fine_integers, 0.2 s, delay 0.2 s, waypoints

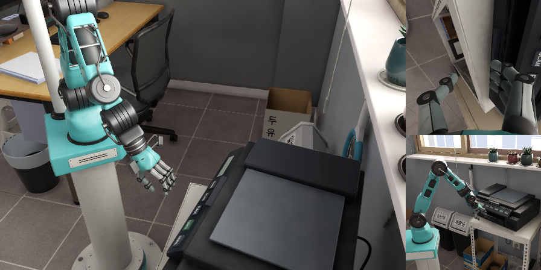R 149 -449 116, 29 -36 -89, 59 -66 46, 50, tips 0 -33 122, 19 32 123, 0 32 123, -19 32 123. Camera -21 -1130 795, 33 74 -59, 92 -40 0
14904,-44914,11556,25081,9513,2050,5011,0,-3268,12202,1934,3211,12293,0,3224,12288,-1935,3181,12304

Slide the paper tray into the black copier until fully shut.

done
